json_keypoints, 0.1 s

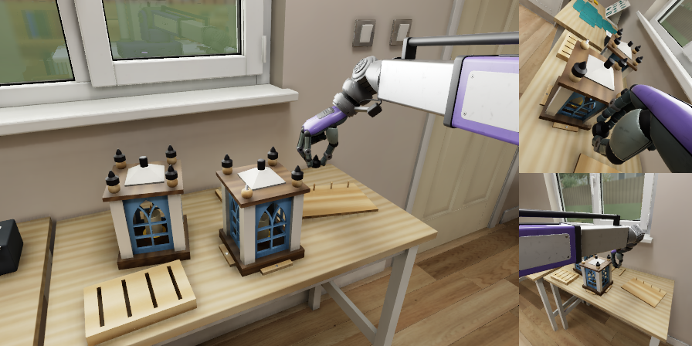R 722 -28 214, 2 -1 -100, 33 94 0, 18, tips 15 31 122, 24 64 122, 6 63 123, -8 29 64, -17 31 56. Base. Camera 84 392 550, 82 -35 -44, -39 -92 1
{"arm": {"points": [719.7, -26.7, 333.7, 715.4, -45.9, 213.8, 727.8, -10.0, 213.6], "thumb": [15.1, 30.6, 122.2], "index": [24.0, 63.8, 122.4], "middle": [5.9, 63.3, 122.8], "ring": [-7.6, 29.1, 63.7], "little": [-17.0, 31.1, 55.9]}, "base": [0.0, 0.0, 0.000]}

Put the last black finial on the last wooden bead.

{"arm": {"points": [703.7, 21.0, 359.7, 703.0, 9.6, 239.7, 708.8, 32.0, 239.7], "thumb": [16.1, 46.5, 117.1], "index": [23.0, 57.4, 120.8], "middle": [5.4, 54.9, 119.2], "ring": [-7.8, 29.3, 62.3], "little": [-16.6, 31.1, 56.5]}, "base": [0.0, 0.1, 0.000]}
